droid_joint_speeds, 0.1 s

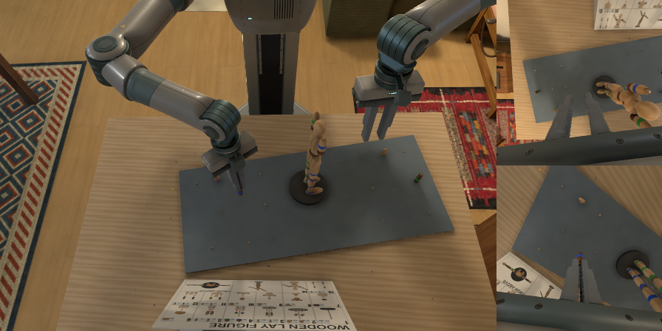R joints 97 24 -92 87 -88 84 26, 693 -83 184, 11 8 -99, -59 81 0, 5. L joints 126 39 -112 96 -69 86 60, 634 245 339, 13 1 -99, 15 -99 1, 26. Torso joints 762. Base. Camera 1128 7 1089, -48 -6 -88, -3 100 -6

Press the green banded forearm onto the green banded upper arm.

[0.26, -0.24, 0.12, -0.15, 0.22, 0.22, 0.11, 1.00, -0.16, 0.37, -0.12, 0.24, -0.32, -0.12, -0.27, 0.80, 0.000, 0.000, 0.000, 0.00]
